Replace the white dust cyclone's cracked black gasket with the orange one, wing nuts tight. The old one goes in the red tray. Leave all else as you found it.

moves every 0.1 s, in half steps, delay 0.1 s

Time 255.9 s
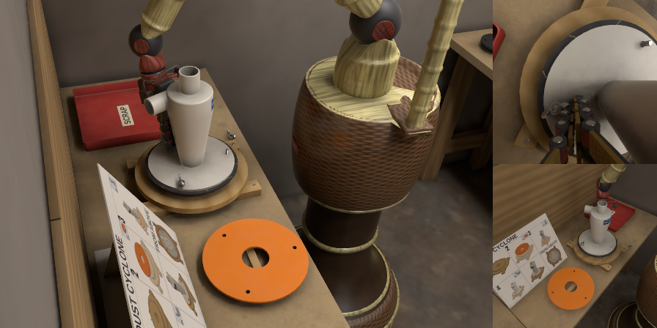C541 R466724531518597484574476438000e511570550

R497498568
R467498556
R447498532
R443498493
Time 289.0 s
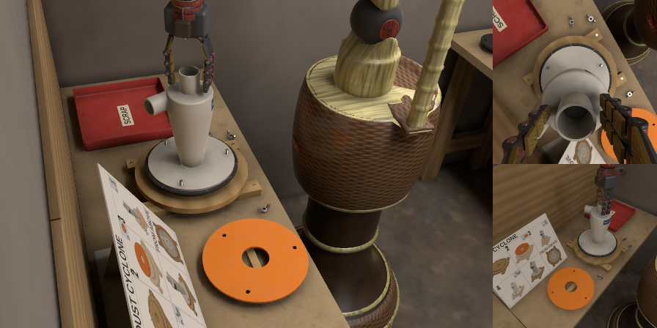C541 R479668519500600500598500482072e561540550

hold
R502496503498500501460
R502496503498500501460
R502496503500500500460
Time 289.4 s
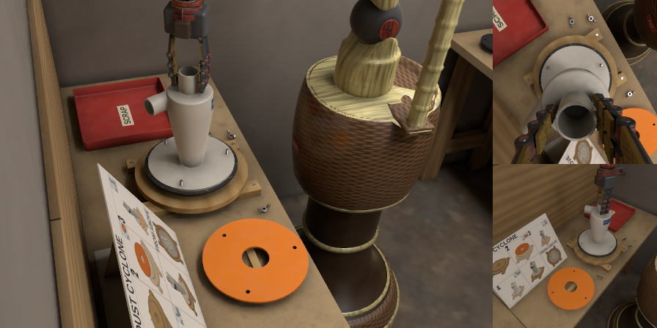C541 R479669519500600500598500482050e561540550

R502496503500500500490
R502496503500500500490
R502496503500500500490
hold
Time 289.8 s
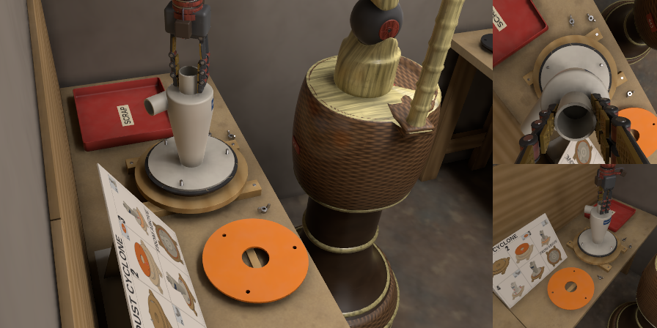C541 R479669519500600500598500482047e561540550

hold
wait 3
R502484503
R502470503
R501462502
